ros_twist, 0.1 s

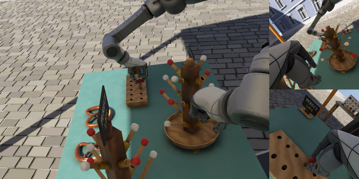R 604 -449 80, 0 0 -100, -100 0 0, 5, tips 16 35 134, 17 66 135, 7 47 77, -11 44 69. L 579 206 322, -8 -28 -96, -27 93 -25, 12, tips 15 -31 134, 16 -71 136, 7 -47 80, -11 -44 71. Base. Camera 835 669 772, -15 -83 -54, -96 26 -13

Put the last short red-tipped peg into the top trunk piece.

right_twist: {linear: {x: 0.001, y: -0.001, z: 0.039}, angular: {x: 0.00, y: 0.00, z: 0.00}}
right_gripper: {position: 0.000}
right_thumb: {thumb_x: 0.000, thumb_y: 0.000, thumb_z: 0.000}
right_index: {index_x: 0.000, index_y: 0.000, index_z: 0.000}
right_middle: {middle_x: 0.000, middle_y: 0.001, middle_z: -0.012}
right_ring: {ring_x: 0.000, ring_y: 0.000, ring_z: -0.019}
left_twist: {linear: {x: 0.000, y: 0.000, z: 0.000}, angular: {x: 0.00, y: 0.00, z: 0.00}}
left_gripper: {position: 0.012}
left_thumb: {thumb_x: 0.000, thumb_y: 0.000, thumb_z: 0.000}
left_index: {index_x: 0.000, index_y: 0.000, index_z: 0.000}
left_middle: {middle_x: 0.000, middle_y: 0.000, middle_z: 0.000}
left_ring: {ring_x: 0.000, ring_y: 0.000, ring_z: 0.000}
cmd_vel: {linear: {x: 0.000, y: 0.000}, angular: {z: 0.00}}
